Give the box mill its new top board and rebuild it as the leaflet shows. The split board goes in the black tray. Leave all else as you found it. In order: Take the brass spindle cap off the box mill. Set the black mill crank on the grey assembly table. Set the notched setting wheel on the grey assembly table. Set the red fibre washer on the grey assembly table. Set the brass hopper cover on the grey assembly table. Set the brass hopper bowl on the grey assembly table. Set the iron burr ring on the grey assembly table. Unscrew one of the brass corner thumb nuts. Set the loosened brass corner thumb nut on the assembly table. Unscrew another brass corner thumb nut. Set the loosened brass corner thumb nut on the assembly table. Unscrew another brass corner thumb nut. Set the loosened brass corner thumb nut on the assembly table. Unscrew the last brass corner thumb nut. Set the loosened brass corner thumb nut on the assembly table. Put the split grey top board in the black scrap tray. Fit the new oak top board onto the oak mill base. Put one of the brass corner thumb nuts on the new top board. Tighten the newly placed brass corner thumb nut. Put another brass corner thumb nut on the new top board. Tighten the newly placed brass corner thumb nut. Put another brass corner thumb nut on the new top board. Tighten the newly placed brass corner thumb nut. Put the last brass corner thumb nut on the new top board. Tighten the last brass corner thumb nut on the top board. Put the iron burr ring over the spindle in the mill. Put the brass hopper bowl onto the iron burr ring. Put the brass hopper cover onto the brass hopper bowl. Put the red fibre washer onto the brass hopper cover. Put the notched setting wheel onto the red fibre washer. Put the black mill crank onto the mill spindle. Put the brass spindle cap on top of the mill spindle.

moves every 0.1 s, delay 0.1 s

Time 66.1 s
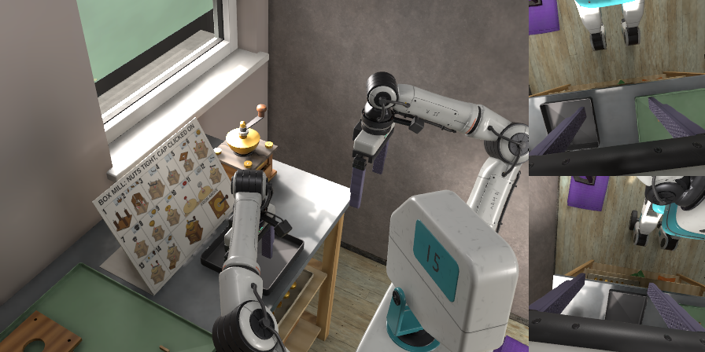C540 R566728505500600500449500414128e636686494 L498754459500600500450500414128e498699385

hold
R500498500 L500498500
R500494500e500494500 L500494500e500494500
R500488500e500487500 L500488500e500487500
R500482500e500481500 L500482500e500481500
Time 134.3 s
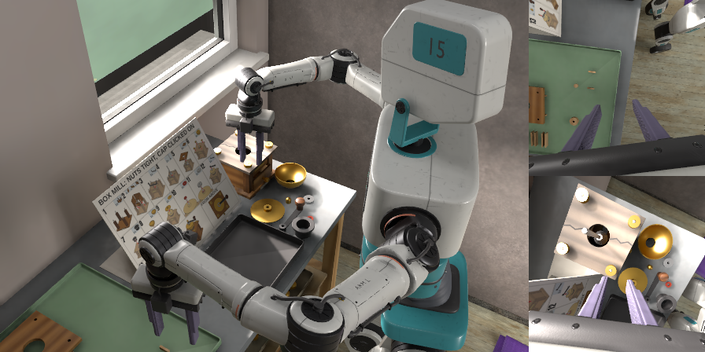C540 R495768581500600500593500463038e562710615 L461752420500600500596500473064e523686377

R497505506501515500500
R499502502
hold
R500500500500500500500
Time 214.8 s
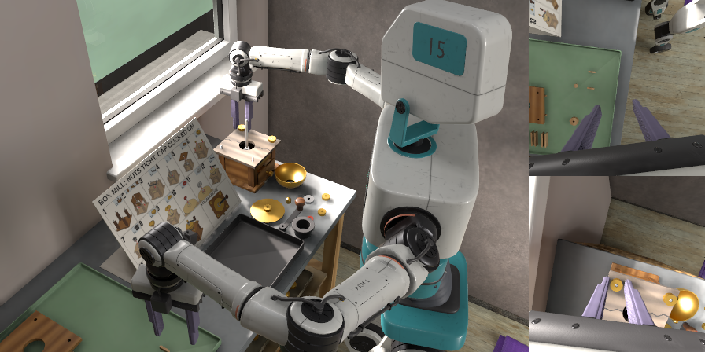C540 R488777632500600500587500450031e561710615 L461752420500600500596500473064e523686377

R500500500500513500500
hold
hold
hold
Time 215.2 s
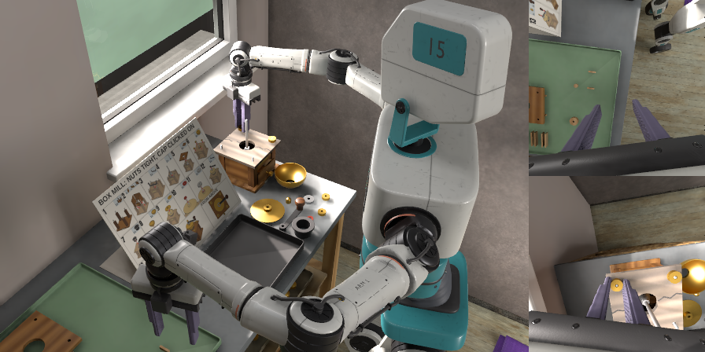C540 R488777632500600500566500425024e561710615 L461752420500600500596500473064e523686377

R500500500500475500500
R500500500500450500500
R500500500500441500500
R501500499500440500500
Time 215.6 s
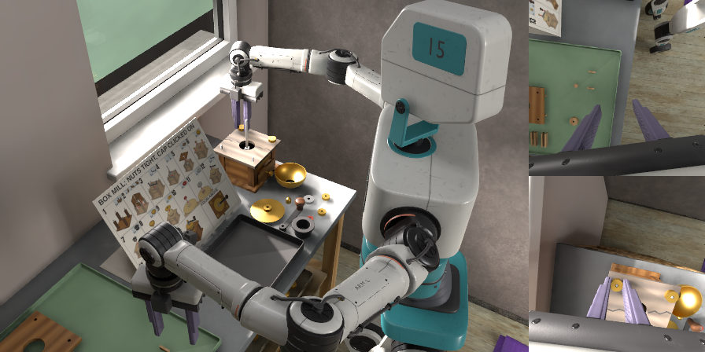C540 R488777632500600500593500464023e561710615 L461752420500600500596500473064e523686377

R501500499500440500500
R501500499500440500500
R501500499500440500500
R501500500500440500500
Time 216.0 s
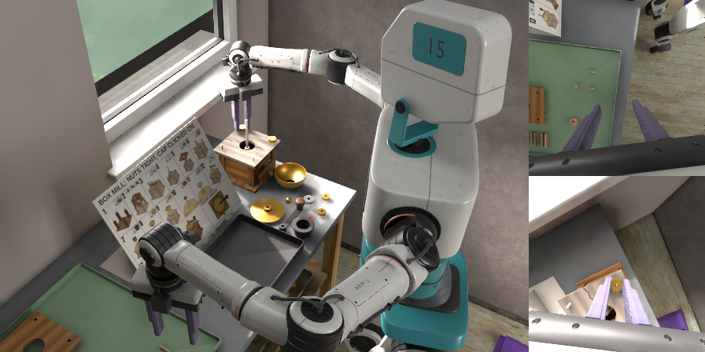C540 R488777632500600500586500550023e561710615 L461752420500600500596500473064e523686377

R501500500500440500500
R501500500500440500500
R501500500500440500500
R501500500500440500500
